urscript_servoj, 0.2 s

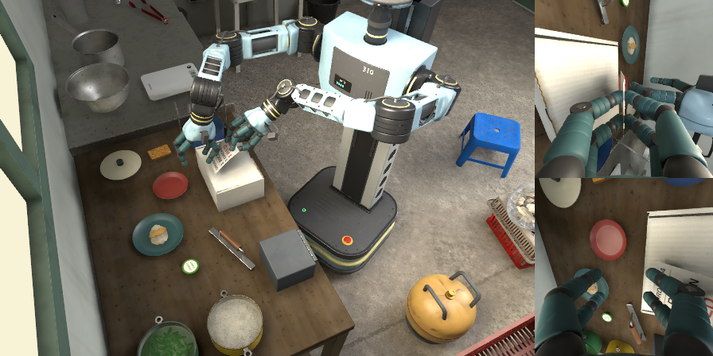R joints 93 30 -78 72 -106 96 63, 617 -201 154, 24 -11 -97, -88 39 -26, 57, tips 19 -36 131, 19 37 131, -19 36 131, -19 -36 131. L joints 108 4 -103 100 49 -64 -91, 519 -146 168, 75 -33 -58, 53 -24 82, 0, tips 19 6 130, 19 -6 130, -19 -6 130, -19 6 130. Torso joints 575. Base. Camera 1075 488 1012, -48 -43 -77, -67 74 0
servoj([1.6184, 0.5293, -1.3679, 1.2530, -1.8476, 1.6828, 1.1025]) # right
rq_move(126) # right
set_thumb([0.019, -0.036, 0.131]) # right
set_index([0.019, 0.037, 0.131]) # right
set_middle([-0.019, 0.036, 0.131]) # right
set_ring([-0.019, -0.036, 0.131]) # right
servoj([1.8839, 0.0657, -1.7940, 1.7415, 0.8494, -1.1228, -1.5860]) # left
rq_move(255) # left
set_thumb([0.019, 0.006, 0.130]) # left
set_index([0.019, -0.006, 0.130]) # left
set_middle([-0.019, -0.006, 0.130]) # left
set_ring([-0.019, 0.006, 0.130]) # left
set_torso([0.575])
set_base([0.000, 0.000, 0.0000])

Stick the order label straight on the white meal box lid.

servoj([1.6184, 0.5283, -1.3679, 1.2524, -1.8475, 1.6827, 1.1026]) # right
set_thumb([0.019, -0.037, 0.130]) # right
set_middle([-0.019, 0.037, 0.131]) # right
set_ring([-0.019, -0.037, 0.131]) # right
servoj([1.8758, 0.0315, -1.7911, 1.7087, 0.8429, -1.1244, -1.5805]) # left
set_thumb([0.019, -0.001, 0.127]) # left
set_index([0.019, 0.004, 0.125]) # left
set_middle([-0.019, 0.004, 0.125]) # left
set_ring([-0.019, -0.005, 0.125]) # left
set_base([0.000, 0.000, -0.0002])
